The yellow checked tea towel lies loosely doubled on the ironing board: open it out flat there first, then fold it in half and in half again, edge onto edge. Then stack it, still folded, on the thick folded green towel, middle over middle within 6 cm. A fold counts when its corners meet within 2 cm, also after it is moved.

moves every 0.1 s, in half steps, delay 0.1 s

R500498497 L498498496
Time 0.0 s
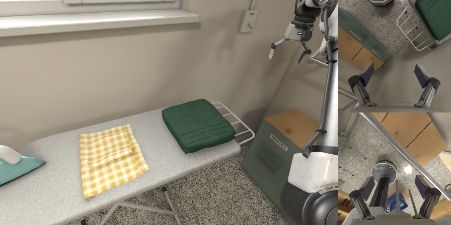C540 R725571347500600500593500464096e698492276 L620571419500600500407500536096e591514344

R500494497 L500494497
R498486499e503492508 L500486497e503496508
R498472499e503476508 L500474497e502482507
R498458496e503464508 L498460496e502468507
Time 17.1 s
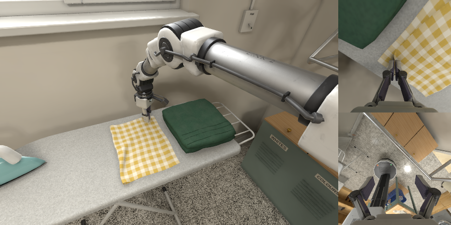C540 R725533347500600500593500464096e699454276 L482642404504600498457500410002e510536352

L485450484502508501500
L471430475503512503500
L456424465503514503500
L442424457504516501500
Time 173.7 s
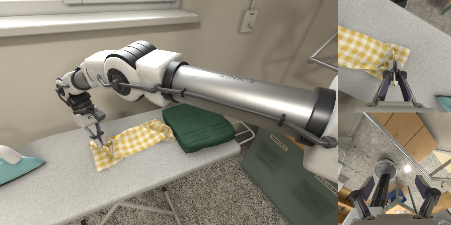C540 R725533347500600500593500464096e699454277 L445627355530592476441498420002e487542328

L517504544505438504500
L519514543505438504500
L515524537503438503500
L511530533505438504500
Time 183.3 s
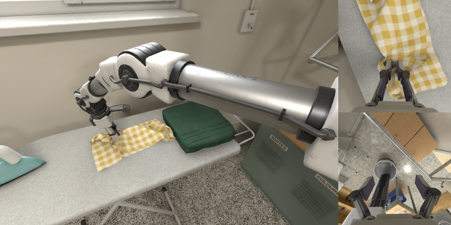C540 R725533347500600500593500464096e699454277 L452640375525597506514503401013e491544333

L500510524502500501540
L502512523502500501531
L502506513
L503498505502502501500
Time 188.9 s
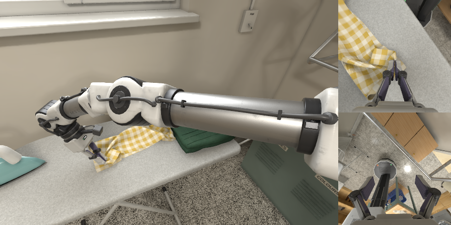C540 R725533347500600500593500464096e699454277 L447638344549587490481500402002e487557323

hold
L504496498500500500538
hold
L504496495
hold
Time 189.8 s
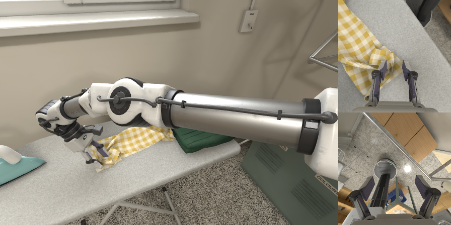C540 R725533347500600500593500464096e699454277 L447638344549587490481500402040e487558322

L500470500503516505500
L498462499503520505500
L498462499503522505500
L499462513505528507500
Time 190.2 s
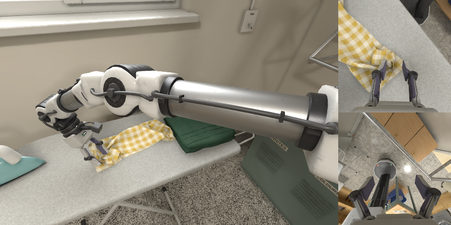C540 R725533347500600500593500464096e699454277 L446633344546588488472501404040e485548323

L501462535505540510500
L501460557507548514500
L501462569508550515500
L502464574508548515500
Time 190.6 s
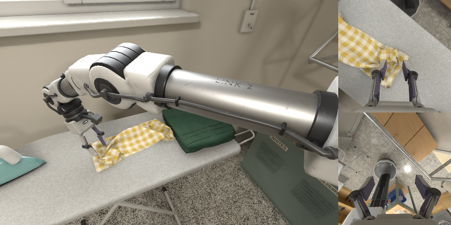C540 R725533347500600500593500464096e699454277 L445626351536591481448502414040e483541322

L502468571508548515500
L502474552506538511500
L503486521503518505500
hold
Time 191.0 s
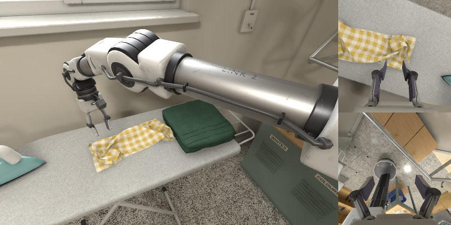C540 R725533348500600500593500464096e699454277 L445621366520595476424500435040e489538331

hold
hold
L523518470494500495534
L544538446488502489500
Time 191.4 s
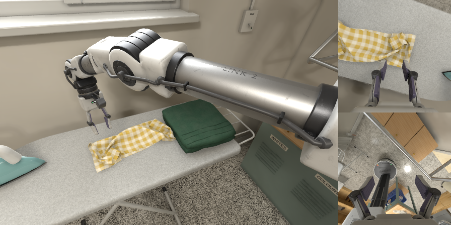C540 R725533347500600500593500464096e699454276 L444620367519595477423500437040e489538331

L555550431485502487500
L553546430485502487500
L546544434485502487500
L540538448488500489500
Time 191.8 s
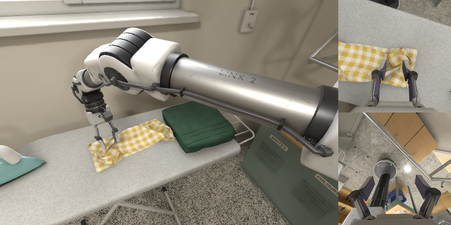C540 R725533347500600500593500464096e699454276 L453630355526591467422500438040e486537326

L529534464492500493500
L517530480495500496500
L508530491
L504530495
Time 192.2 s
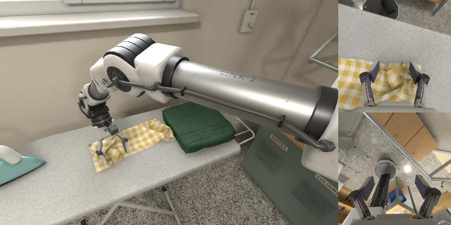C540 R725533347500600500593500464096e699454277 L459638348531587461422500438074e488540329

L503518497
hold
hold
L501502496
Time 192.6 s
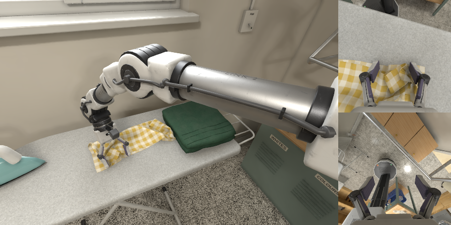C540 R725533347500600500593500464096e699454277 L459642348531587461422500438075e491545333

hold
L498504493500500500521
L490510484
L489510482
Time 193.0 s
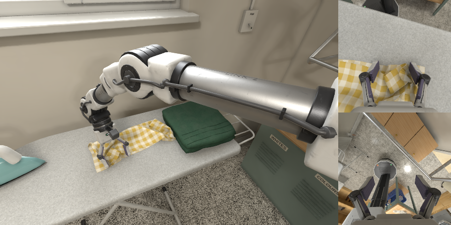C540 R725533347500600500593500464096e699454277 L459643347531587461422500438079e492545334

L495502488
L500488494502498501500
L500466497502492501500
L499448502502488501500
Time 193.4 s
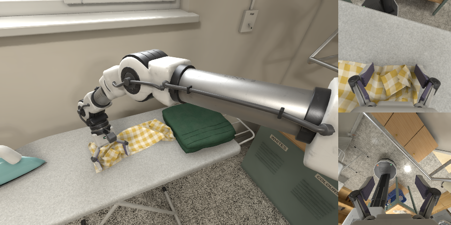C540 R725533347500600500593500464096e699454277 L457644346531587461422500438096e491546333

L499444507502484501500
L491446535502478504500
L483450562503476505500
L491468553505484504500
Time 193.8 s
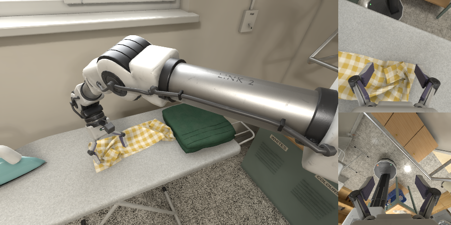C540 R725533347500600500593500464096e699454277 L456634349534588466430500429096e486540326

L502488525
hold
L501496493
hold
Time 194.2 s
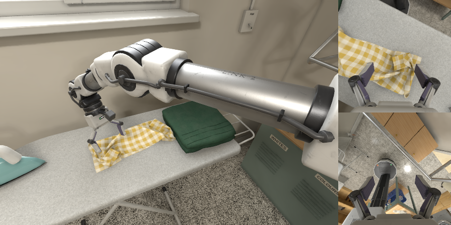C540 R725533348500600500593500464096e699454277 L454631357535589470435500424096e489542331

hold
L519502490498512499460
L531510482496526499460
L536514481495534496460
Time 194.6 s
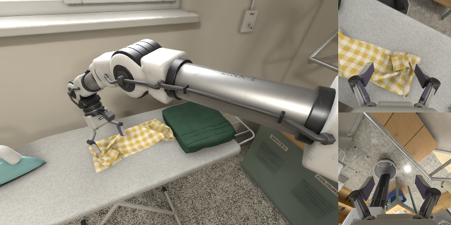C540 R725533347500600500593500464096e699454277 L455631356534589469433500426095e489541331

L533514481495532496460
L526520483497522497460
L518524489498512499471
L509528492500506500500
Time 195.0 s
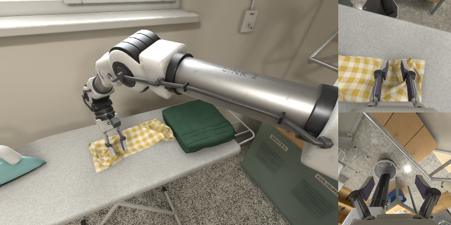C540 R725533347500600500593500464096e699454277 L461635353529587460419500442020e489539331

L504528495
L503518497
L503506497
hold
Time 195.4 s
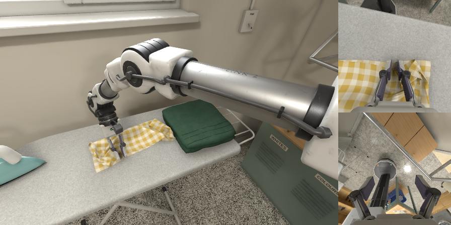C540 R725533347500600500593500464096e699454277 L462641352528587458417500444015e493543336

hold
hold
L491502486500500500530
L480504477
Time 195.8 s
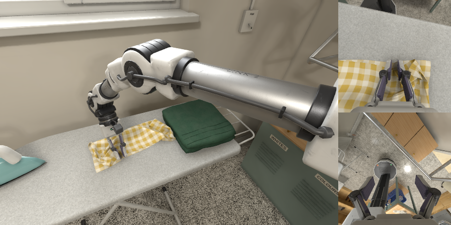C540 R725533347500600500593500464096e699454277 L462641352528587459417500444015e493543336

L482504479
L491500486500498500500
L497476495502492501500
L500454497503484503497
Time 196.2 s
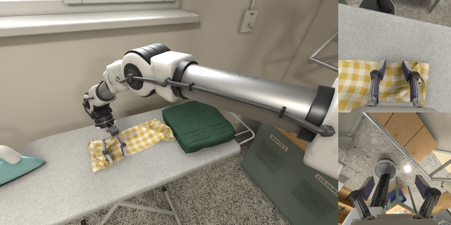C540 R725533347500600500593500464096e699454277 L459641350528587459417500444044e493545335

L498444506505480504490
L489444512506476505500
L476452524506474505510
L466464536506474505500
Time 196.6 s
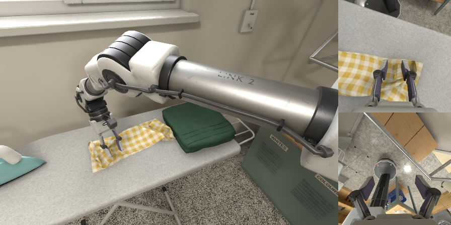C540 R725533347500600500593500464096e699454276 L457632352531589465425500433035e485538324

L472480539505482507500
L487492524
hold
hold
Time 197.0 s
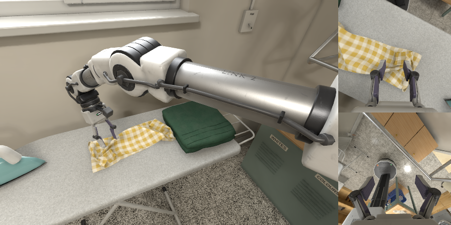C540 R725533348500600500593500464096e699454277 L451628359532591472435500424044e489542331

hold
hold
hold
hold
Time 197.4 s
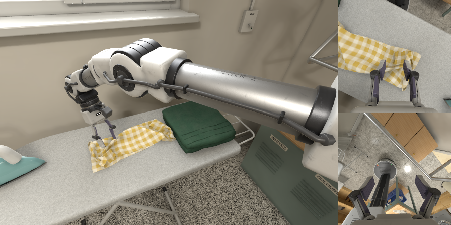C540 R725533347500600500593500464096e699454276 L451628358532591472435500424044e489542331

L519518485500512500471
L532538475499522502500
L532542478499520502500
L520536486499512502500
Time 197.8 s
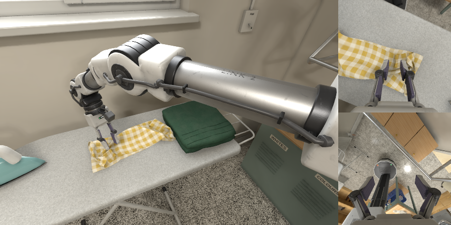C540 R725533347500600500593500464096e699454277 L454632357529591470429499429017e488540330

L509536492
L505534497
L503520497
L501506496
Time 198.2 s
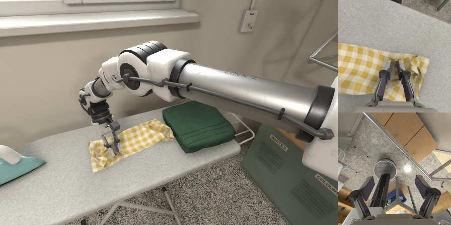C540 R725533347500600500593500464096e699454277 L456640355527590467425498433015e492544334

L502502494503500500500
hold
hold
hold
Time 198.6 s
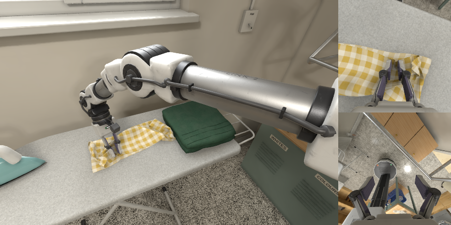C540 R725533347500600500593500464096e699454277 L456641355527591468425499433015e492545335

L490504484500500500537
L480506472
L481506473
L492502485
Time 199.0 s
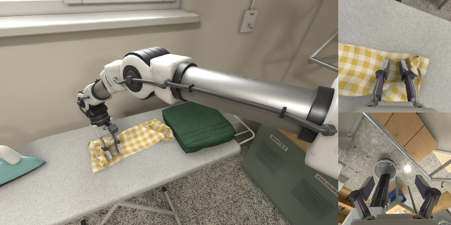C540 R726533347500600500593500464096e699454277 L454641353528591468425499434037e492547334

L498480496500502503500
L500460497500506503497
L499446502503508503490
L487442515507510504500
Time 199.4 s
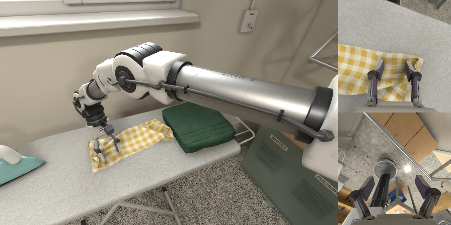C540 R725533348500600500593500464096e699454277 L452638352526591468424499435052e489542330

L471440530510512506510
L457446540511512509500
L452458549511510509500
L469476539509508505500
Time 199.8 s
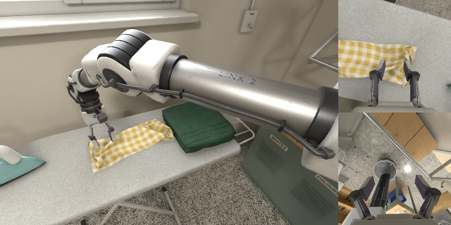C540 R725533347500600500593500464096e699454277 L446627358520594472419500441052e486538327

L489490519
L500494500502502501500
hold
hold
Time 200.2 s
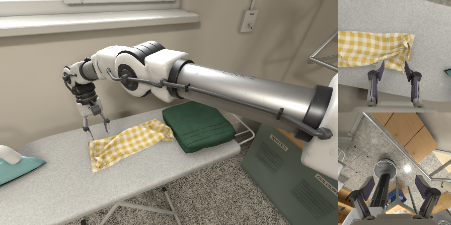C540 R725533348500600500593500464096e699454277 L442625364517595475417500444052e491543333

hold
hold
hold
hold
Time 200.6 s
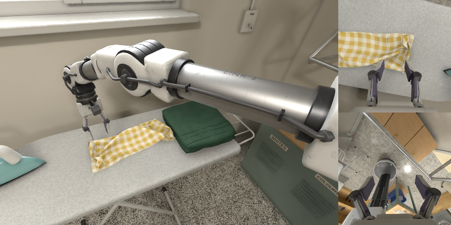C540 R725533347500600500593500464096e699454277 L442624364517595475417500444052e491543333

hold
hold
hold
hold
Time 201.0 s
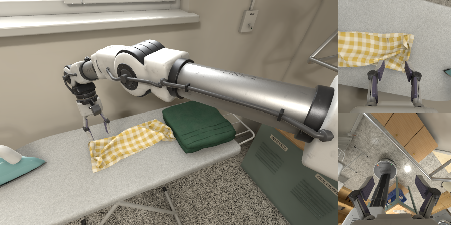C540 R725533347500600500593500464096e699454276 L442624364517595475417500444052e491543333

L505496494
hold
hold
L520514467494488498462
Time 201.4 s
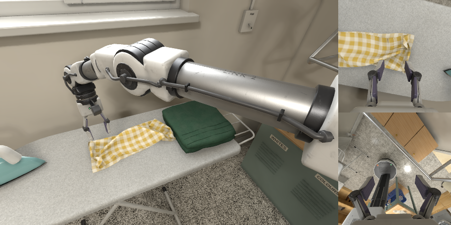C540 R725533347500600500593500464096e699454277 L442625364517595475417500444052e490542332

L537534442488478492500
L545542433487474491500
L538538441485474493500
L528534458491482495500
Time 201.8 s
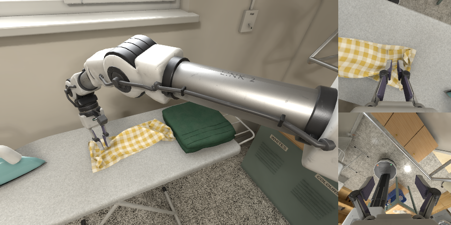C540 R725533347500600500593500464096e699454276 L448632354525592471426499433014e487540328

L518534473494490498500
L511532488
L507530495
L503518497
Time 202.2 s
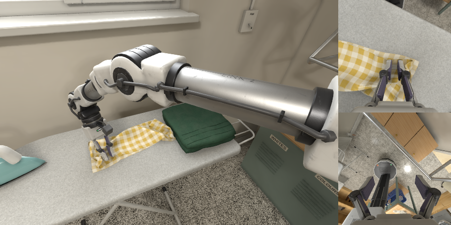C540 R725533347500600500593500464096e699454277 L451639350529591469431497428014e489544330

hold
L501502496
hold
hold
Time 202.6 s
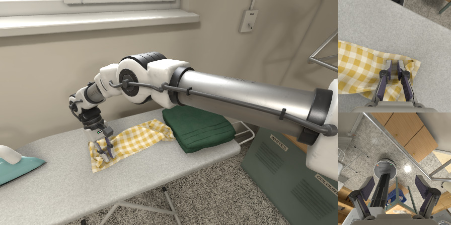C540 R725533347500600500593500464096e699454277 L451641350529591469431497428014e491548332

L492506485500500500531
L484510476
L486510477
L495508488
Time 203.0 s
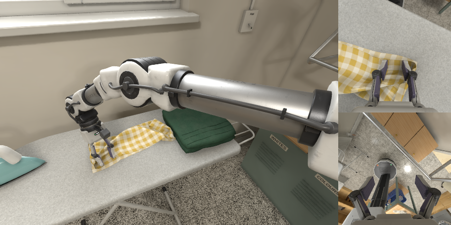C540 R726533347500600500593500464096e699454277 L449641347529591470431498428045e490550331

hold
hold
hold
hold
hold
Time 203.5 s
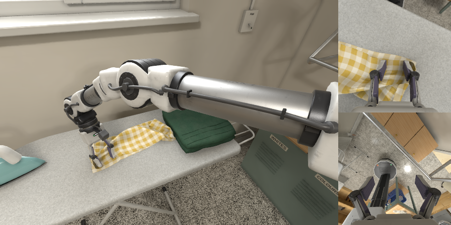C540 R725533347500600500593500464096e699454277 L449641347530591470431499428045e490550331

L493508483497500503525
L487510475
L488512477
L495504488499502502500
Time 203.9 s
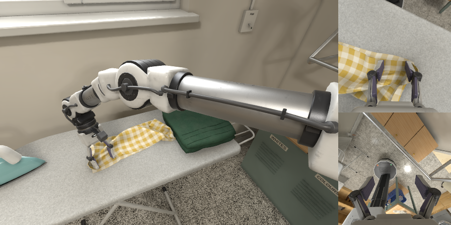C540 R725533347500600500593500464096e699454277 L447642345530591470431499428063e490551330

L498484496499506502500
L498466499499510502500
L498452499502512501500
L497448503504516501500
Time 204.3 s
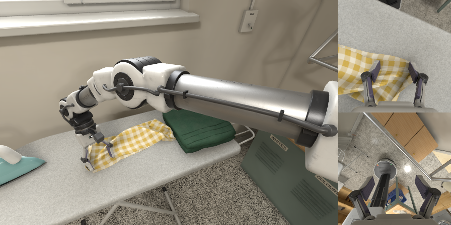C540 R725533347500600500593500464096e699454277 L446640345528591469428499430071e488547328

L486450525509522505500
L471450549513526509500
L462454565518528513500
L463464564518526513500
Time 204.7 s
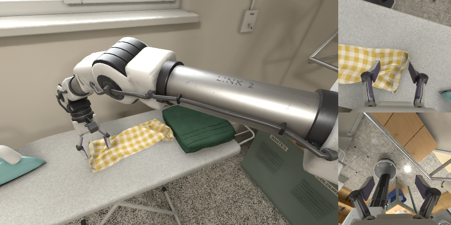C540 R725533347500600500593500464096e699454276 L442630350521593471419500441071e484540324

L478480537512516508500
hold
L501496496
hold
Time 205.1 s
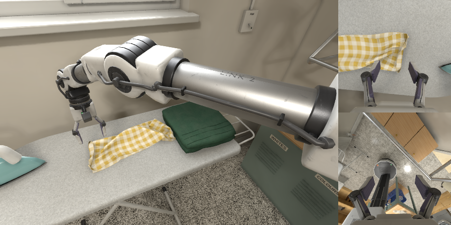C540 R725533348500600500593500464096e699454277 L437626359513596477413500452071e487540328

hold
hold
hold
hold
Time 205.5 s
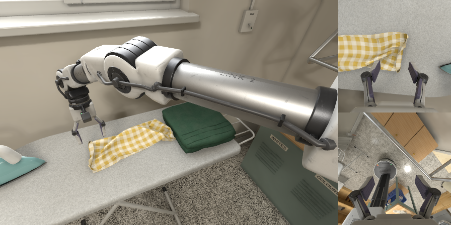C540 R725533347500600500593500464096e699454277 L436626359513597477413500452071e487540328

L504496495
hold
L505496497
hold
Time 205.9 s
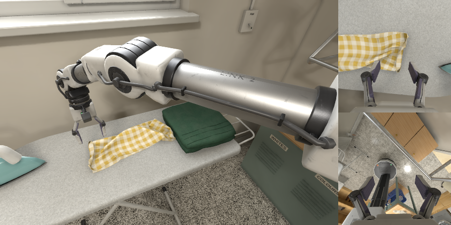C540 R725533347500600500593500464096e699454277 L436626359513597477413500451071e487541328

hold
L505496494499504502525
L509502492492524503500
L515508489483546507500
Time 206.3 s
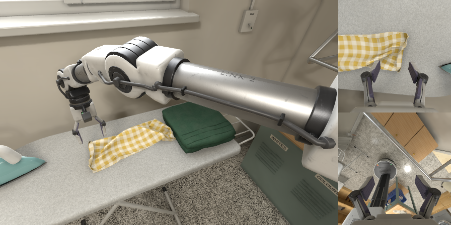C540 R725533347500600500593500464096e699454277 L437626360512596477412500452074e487540328

L518510489478556507500
L519510490478560507500
L518510489478560507500
L518508489478560507500
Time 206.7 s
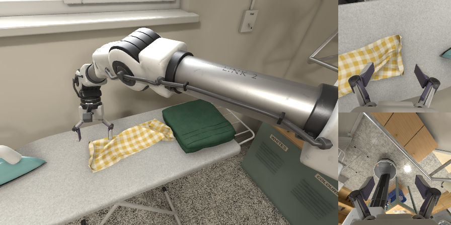C540 R725533347500600500593500464096e699454277 L439629358497592462401491487096e489537331

L515508489477560509500
L516510490477560509500
L516510490478560507500
L516510490478560507500
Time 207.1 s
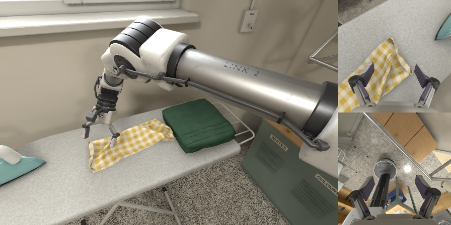C540 R725533347500600500593500464096e699454276 L442631357474585454406488531096e490534332

L515510492479560509500
L515508492479560509500
L515508492478558507500
L514512493478558507500
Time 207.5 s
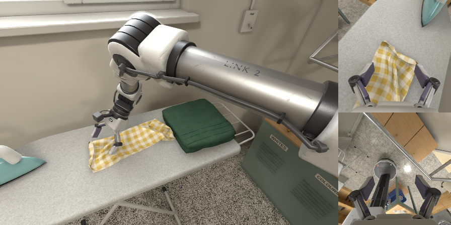C540 R725533347500600500593500464096e699454277 L445634356450576458429491569096e489532331

L511518494482548506500
L510526495488534505500
L505532497495518503500
L504534498
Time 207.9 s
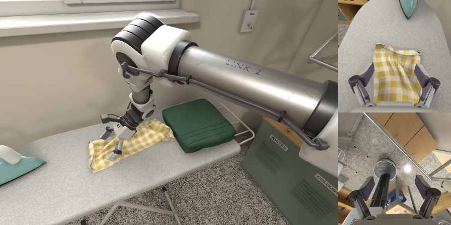C540 R725533347500600500593500464096e699454277 L447639356434568468456499590096e492533334

L503520497
L498506493500500500500
L483498483497500503500
L464498471495500509500
